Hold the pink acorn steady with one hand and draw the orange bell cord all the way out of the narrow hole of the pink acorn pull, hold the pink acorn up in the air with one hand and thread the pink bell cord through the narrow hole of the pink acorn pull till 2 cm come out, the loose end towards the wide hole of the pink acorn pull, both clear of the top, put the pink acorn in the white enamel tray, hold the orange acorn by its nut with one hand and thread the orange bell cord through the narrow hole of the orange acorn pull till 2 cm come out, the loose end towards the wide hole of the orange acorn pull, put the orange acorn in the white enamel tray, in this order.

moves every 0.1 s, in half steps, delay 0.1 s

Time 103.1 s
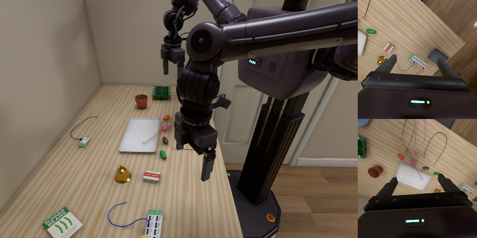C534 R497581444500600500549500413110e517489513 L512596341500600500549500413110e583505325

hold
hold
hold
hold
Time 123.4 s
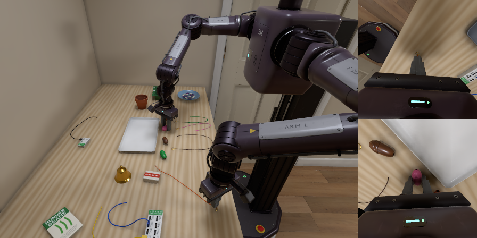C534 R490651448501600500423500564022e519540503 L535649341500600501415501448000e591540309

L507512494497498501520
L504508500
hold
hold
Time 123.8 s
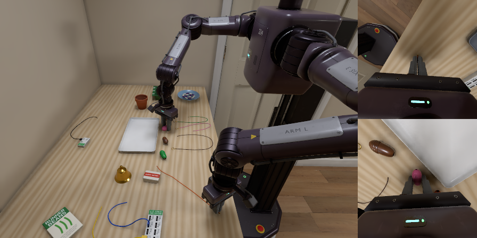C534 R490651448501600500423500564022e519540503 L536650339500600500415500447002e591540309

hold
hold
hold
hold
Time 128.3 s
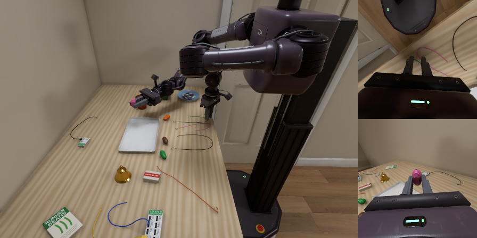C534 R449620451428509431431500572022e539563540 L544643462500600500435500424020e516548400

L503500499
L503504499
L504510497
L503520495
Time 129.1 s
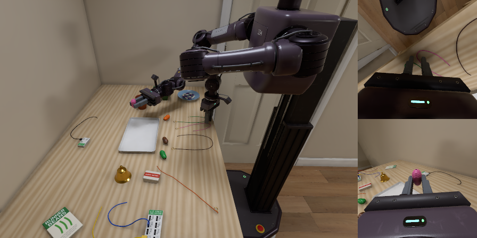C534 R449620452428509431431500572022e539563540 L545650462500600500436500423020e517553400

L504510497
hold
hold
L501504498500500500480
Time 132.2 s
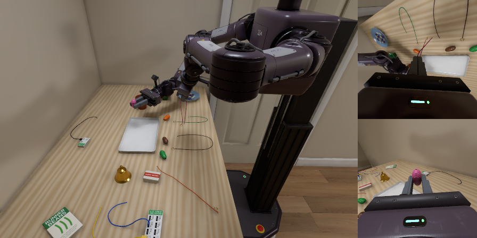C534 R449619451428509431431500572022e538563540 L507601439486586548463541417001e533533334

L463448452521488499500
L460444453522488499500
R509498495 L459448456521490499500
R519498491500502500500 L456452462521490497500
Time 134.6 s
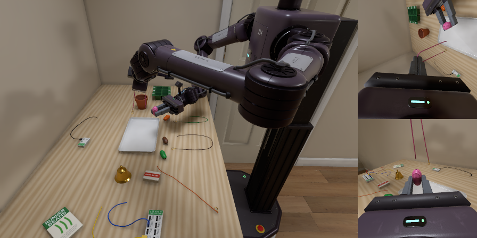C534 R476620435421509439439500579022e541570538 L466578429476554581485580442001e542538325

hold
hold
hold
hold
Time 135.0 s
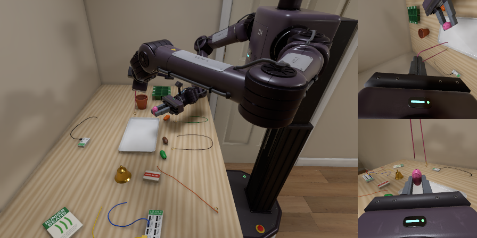C534 R476620435421509439439500579022e541570538 L466578429476554581485580442001e542538325

hold
hold
hold
hold
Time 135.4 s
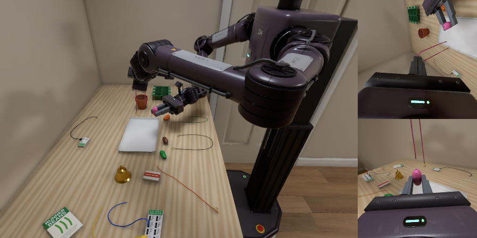C534 R476620435421509439439500579022e541570538 L466578429476554581485580442001e542538325

hold
hold
hold
hold
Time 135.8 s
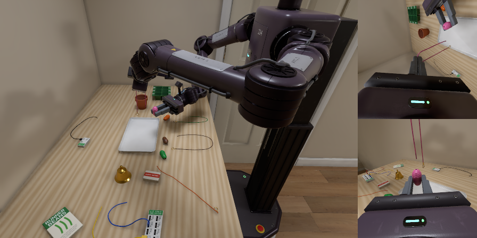C534 R476620435421509439439500579022e541570538 L466578429476554581485580442001e542538325

hold
hold
hold
hold
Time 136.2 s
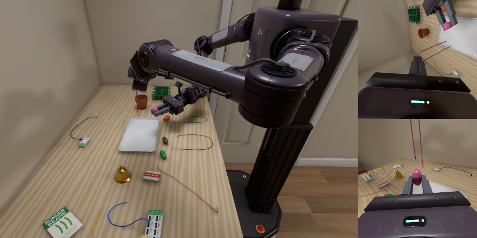C534 R476620435421509439439500579022e541570538 L466578429476554581485580442001e542538325

hold
hold
hold
hold
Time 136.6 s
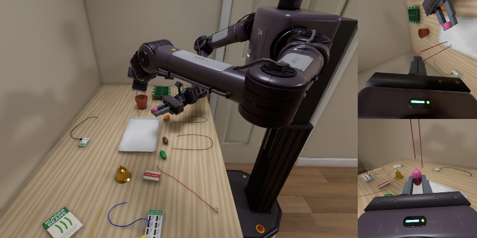C534 R476620435421509439439500579022e541570538 L466578429476554581485580442001e542538325

hold
hold
hold
hold
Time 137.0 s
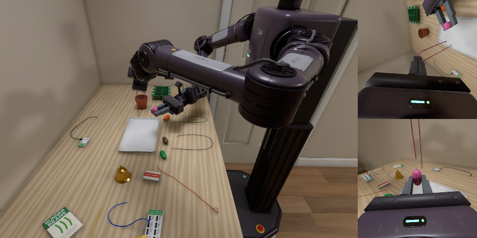C534 R476620435421509439439500579022e541570538 L466578429476554581485580442001e542538325

hold
hold
R499498497
R494498493499500502500
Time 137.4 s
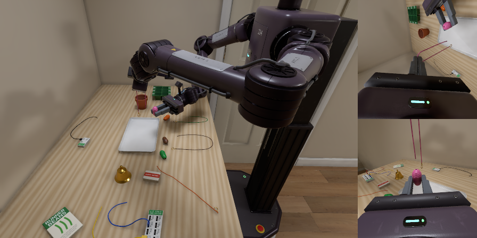C534 R476620435421509439439500579022e541570538 L466578430476554581485580442001e542538325

R488500488498500504500
R482500483496500505500
R474500479495502506500
R472502476495500506500
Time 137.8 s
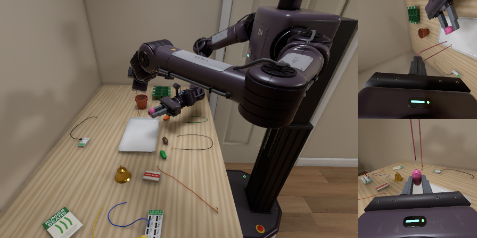C534 R472620432421506439439500579022e540572535 L466578429476554581485580442001e542538325

R475502477495500506500
R477500483497500507500
R485500489
R492498494499500502500
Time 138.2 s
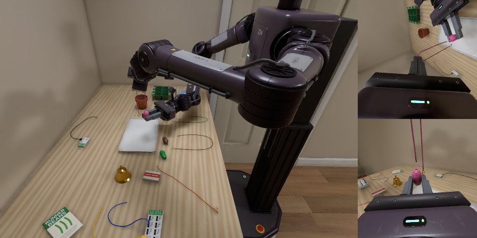C534 R466621427421500439439500579022e538576528 L465578429476554581485580442001e542538325

L503498504
hold
hold
hold
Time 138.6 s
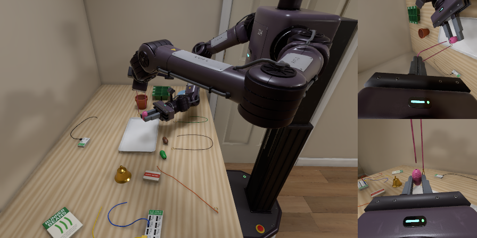C534 R466621426421500439439500579022e538576527 L465578430476554581485580442001e542538325

R502498501
hold
hold
hold
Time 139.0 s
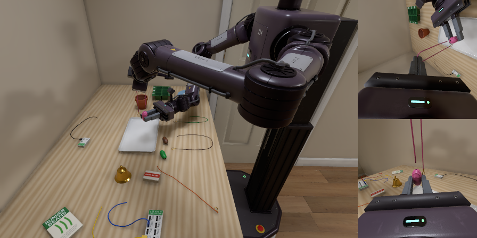C534 R466621426421500439439500579022e538576527 L465578430476554581485580442001e542538325

hold
hold
R503498504
R503496504
R503496504
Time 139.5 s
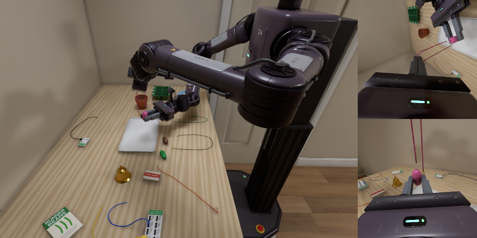C534 R466620427421500439439500579022e538576527 L465578430476554581485580442001e542538325

hold
hold
hold
hold
R503494504
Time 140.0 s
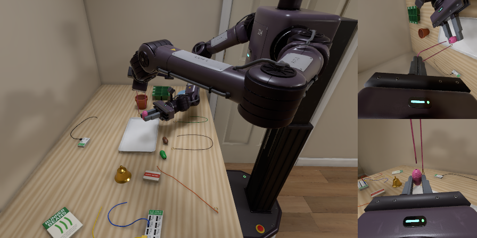C534 R466620427421500439439500579022e538576527 L465578430476554581485580442001e542538325

R504490506
R505488504
R504486502
R503486504
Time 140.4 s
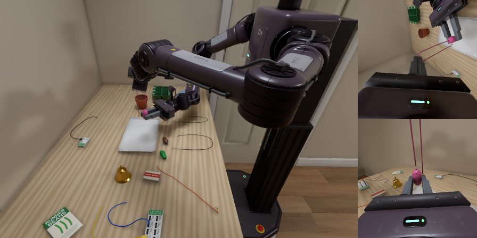C534 R466618427421500439439500579022e538575528 L465578430476554581485580442001e542538325

R503486504
R504486502
R502486501
R504488502e494492499
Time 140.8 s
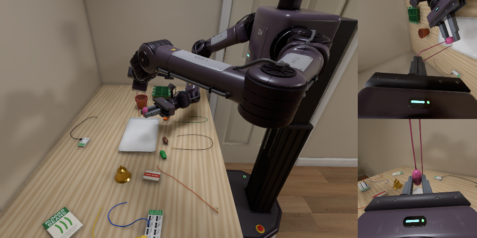C534 R466616427421500439439500579022e537574530 L465578430476554581485580442001e542538325

R504490502
hold
R501496503
hold
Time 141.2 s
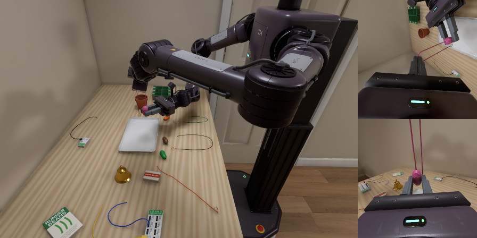C534 R466614427421500439439500579022e537573530 L465578430476554581485580442001e542538325

hold
L504500502
L504504502
L502510501
L502514501
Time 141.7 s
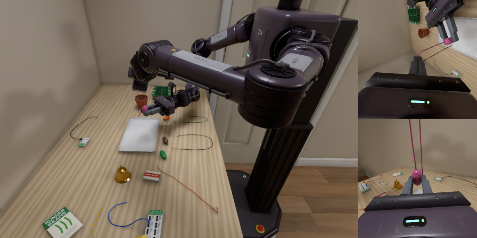C534 R466614428421500439439500579022e537572530 L466579430476554581485580442001e542538325

L502516501
L502518501
L500520500
R504500502502500501500 L500522500
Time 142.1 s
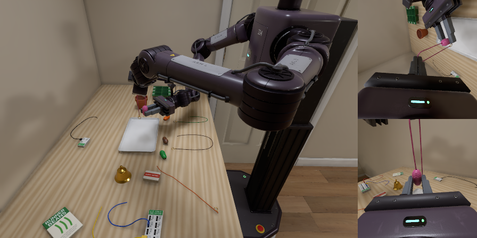C534 R466614428421500439439500579022e537572530 L465582429476554581485580442001e542540326

R504500502503500499500 L502522501
R503498504 L504524502
R503496504502500496500 L502526501
R504498502503500493500 L501526503
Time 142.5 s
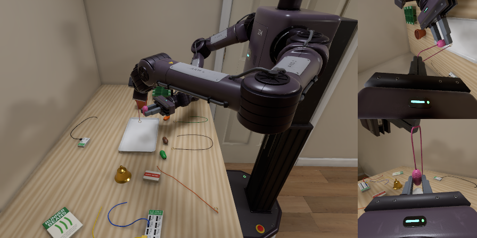C534 R466614428421501439439499579022e537572531 L465588429476554581485580442001e542542326

R504500502504500491500 L501524503
R505500503503500493500 L502522501
R505498503503500495500 L503514499
R504498502504500497500 L504508502
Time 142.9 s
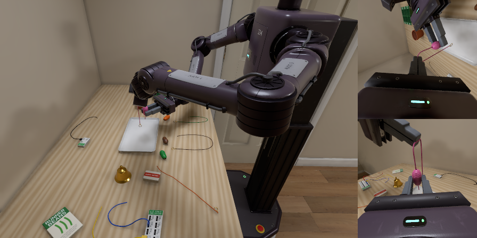C534 R467615428421507439439500579022e537570533 L465593429476554581485580442001e541544326

R502498501
L504500502
hold
hold
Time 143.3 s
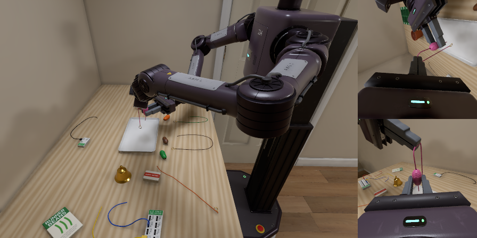C534 R467615428421509440439500579022e536569533 L465595429476554581485580442001e542544326

hold
hold
hold
hold
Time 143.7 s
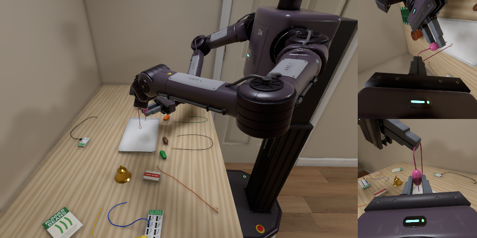C534 R467615428421509440439500579022e536569533 L465595429476554581485580442001e542544326

hold
hold
hold
R502498505502500496500 L498498504
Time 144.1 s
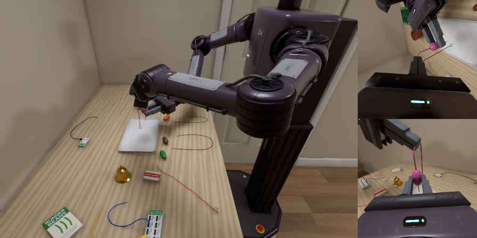C534 R467615428421509439439500579022e536569533 L465595429476554581485580442001e542544326

R499498511506500492500 L495500506
R495500520510500487500 L490500511499496497500
R494502526515500483500 L486502516499494497500e482494516
R494504532518500475500 L483506518498494499500e477498520
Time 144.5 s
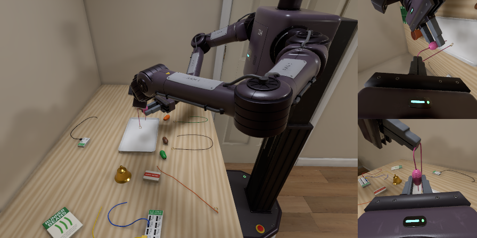C534 R466615430422516440439500579022e537566536 L464595430476555580486580441001e540545328

R495506535522500473500 L481510518496492498500
R495508535523498473500 L481512518497492496500
R496510533524498472500 L482516516499492497500
R496510533522500471500 L482518516498492499500
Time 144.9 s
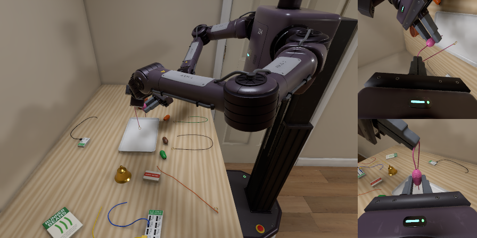C534 R465617437427539444439499579022e537555542 L459597434473556578491579439001e536545332

R496514531522500471500 L482522514498492499500
R497518530524498472500 L483526512499490497500
R498520528524498472500 L485530513499490497500
R498522528524500472500 L486534511498492499500
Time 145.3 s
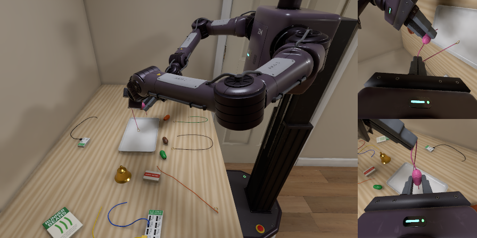C534 R463620444438562452438499579022e536547543 L454602437469558576496579438001e533547335

R499524526522500471500 L489538510496492498500
R500528524522498473500 L489542508498492499500e485516522
R499530522523498473500 L489544508498492499500e488516521
R500534520524498472500 L492550507499490497500e490522522
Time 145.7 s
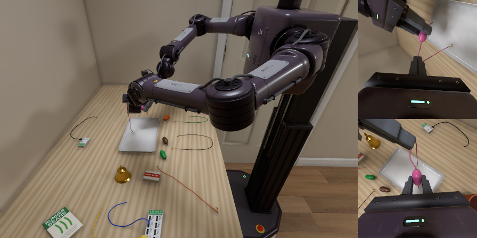C534 R462625450454581464437499578022e531543536 L451611440465559573501578437001e530551339

R500536518522498471500 L495554506499490497500
R503542517522500473500 L496558505498492499500
R501542516523500473500 L496562503498492499500
R503546512522498473500 L500564504500492500500
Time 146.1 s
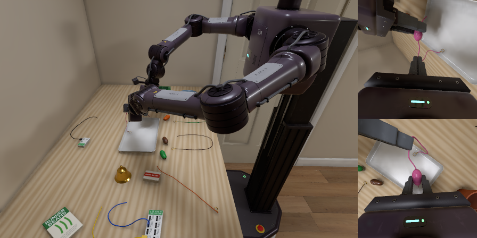C534 R462634454473594478436500577022e524542524 L449623441461561570506577436001e529556343

R504546511521498474500 L501564503500492500500
R505544509519498478500 L501562503498492499500e494528526
R504538506516498481500 L502554501498494499500e495522524
R505532504511500485500 L502542501500496500500e496522522
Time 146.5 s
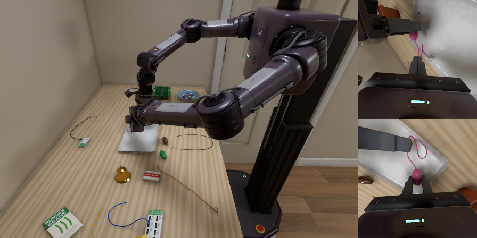C534 R462644456493600494435500576022e520545505 L448638441458561567511577437001e529563348

R503522504508500493500 L504532502500496500500
R503514504 L504518502
R504506502501500498514 L502506501500498500515
L502502501
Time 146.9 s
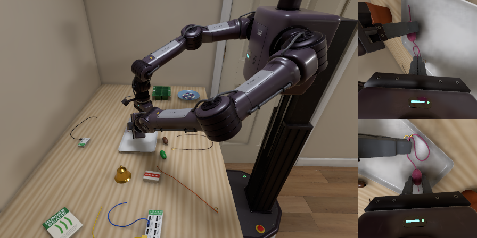C534 R462650456501600500435501576022e520550492 L448646441456561566513577437001e529567350

hold
hold
hold
hold
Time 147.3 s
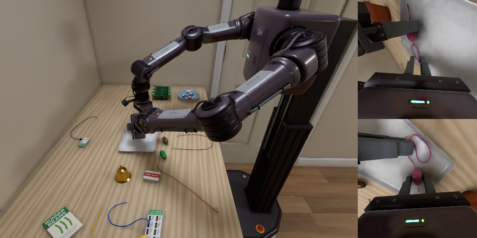C534 R462650456501600500435501576036e520550491 L448646441456561566513577437016e529567350

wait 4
R506498505
hold
hold
hold
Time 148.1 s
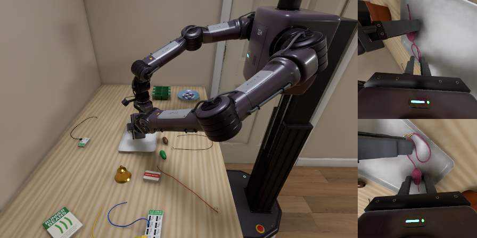C534 R462650456501600500435501576036e520550492 L448646441456561566513577437016e529567350

R505492503 L506494496
R505482503 L511488490499502502500
R505470503502506501500 L516480479496506505500
R509464504502516501500 L525474470489512508504
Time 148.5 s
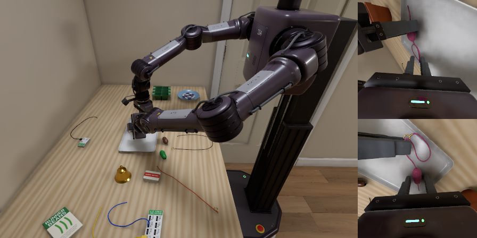C534 R462649456501600500435501576036e520549493 L449645440456561566512576437016e530567349

R514464507500530500500 L532472460478522518500
R520470509500546500500 L536472455468534527500
R525480512500564500500 L540478452458546533500e504444469
R529488514500576500500e501494531 L543484451452554537500e504442473
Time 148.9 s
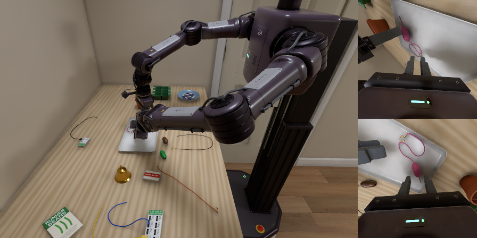C534 R464642457501600500454500589036e519546499 L455639432458566563491566425016e533559340

R528494515500582500500e501488527 L543490450452560537500e507450477
R529496514500586500500e503494526 L545494446452564537500e504452482
R531498514500588500500e502494525 L546498444453566535500
R531498514500586500500e503502526 L545500446453568533500
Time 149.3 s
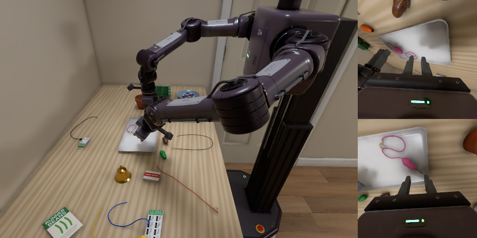C534 R471640460500600500521500598036e520543509 L466637419465577553437522426020e535544332

R531498514500586500500e504498524 L547502447455570530500
R533502515500588500500e504506524 L547502447456572528500
R528500515500588500500e505500522 L545502446457574526500
R531502514500588500500e506502520 L548502445459576523500e518484486
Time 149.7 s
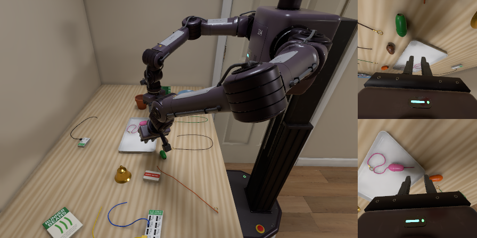C534 R476640463500600500571500570036e521543515 L474637408471585544409489461020e538538329

R529500514500588500500 L545500446461576522500e523500480
R531506514500586500500 L548502445463578518500e522500482
R529506514500586500500 L547500447464580516500e518496486
R528504515500586500500e508510517 L544498448467582513500e518492489
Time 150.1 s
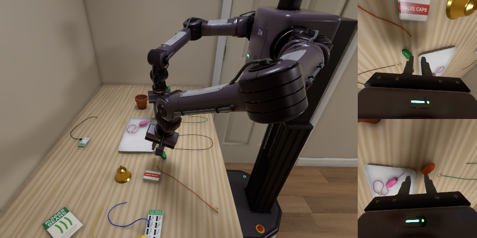C534 R482641465500600500599500512036e523546521 L484638395479592532407470523020e543536325

R526504515500578500500e505498513 L545500446468584512500e518498486
R522504510500566500500e506504511 L546500444470584508500e518498489
R516504508500548500500 L548500445471584506500e516498490
R513502506500530500500 L547504447474584503500e516502490
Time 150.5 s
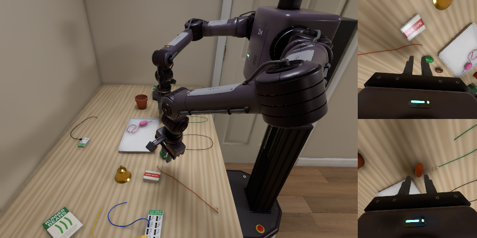C534 R488642468500600501587501451036e526548526 L495638381488597519450477584020e550535320

R505498503500514500500 L545508446476584500500
L544512448477584498500e507508494
R502500501 L540514452479578497500
R503500504 L534514461485566495500
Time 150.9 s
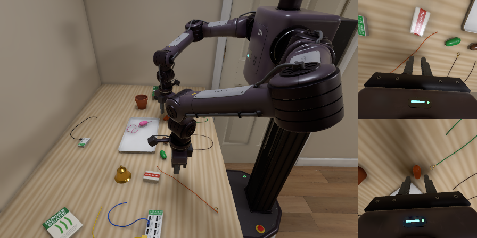C534 R488642468500600501582501443036e526548526 L505641370496600506510494599020e553536318

L523510473489548495500
L516506485493528497500
L507502494496512498500
L503498499500504500500
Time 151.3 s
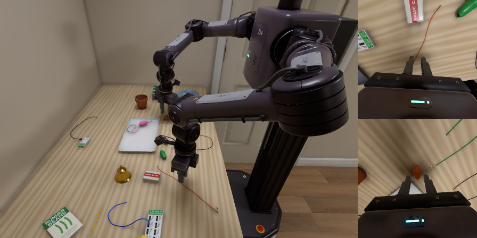C534 R489643468500600501582501443036e526548527 L509643364500600500539500592020e554536318

hold
L504498502
hold
hold
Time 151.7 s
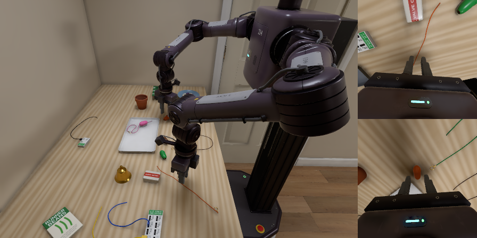C534 R489643468500600501582501443036e526548527 L509643364500600500541500591020e554536318

R500500500
hold
hold
hold
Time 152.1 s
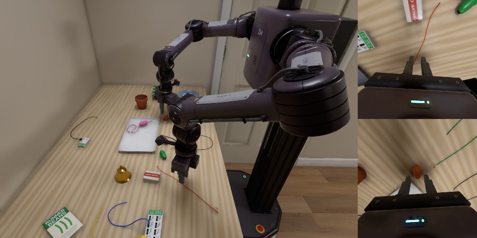C534 R488643468500600501582501443036e526548526 L509643364500600500541500591020e554536318

R501502503 L502504501
R503506504498500499500 L502510501
R504512502498498499500e501506498 L501518503e490516507
R504516502 L503526504498500499500e488522507
R502520501 L504528502e485516508
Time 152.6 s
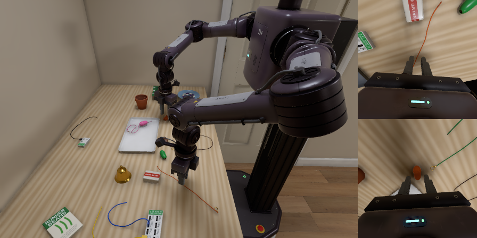C534 R488645468500600500583500444036e526550526 L509646364500600500541500591020e553539318

R502522501500498500500 L502526501
R504520502 L501516503
R504516502 L502508501
R504512502
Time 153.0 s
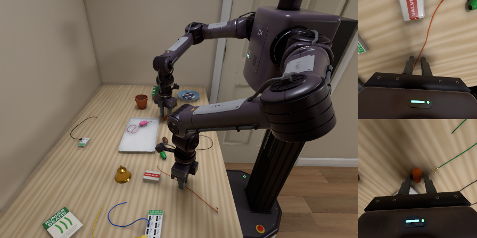C534 R488649468500600500583500444036e526552525 L509651364500600499541500591020e551540319

R501506503 L504502502
R499502502
hold
hold
